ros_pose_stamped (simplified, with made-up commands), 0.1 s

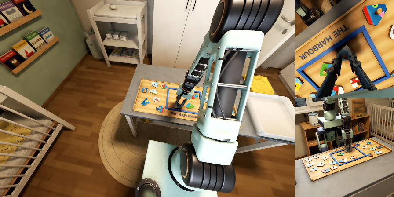R 441 -4 37, 0 0 -100, 30 96 0, 24. Base. Camera -11 149 727, 54 11 -83, 20 -98 0
pose: {position: {x: 0.4411, y: -0.0039, z: 0.0374}, orientation: {x: -0.150, y: -0.989, z: 0.000, w: 0.001}}
gripper: {position: 0.0235}
base: {forward: 0.0000, left: 0.0000, turn_left: 0.000}

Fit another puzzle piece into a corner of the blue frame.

pose: {position: {x: 0.4410, y: -0.0039, z: 0.0419}, orientation: {x: -0.148, y: -0.989, z: 0.000, w: 0.001}}
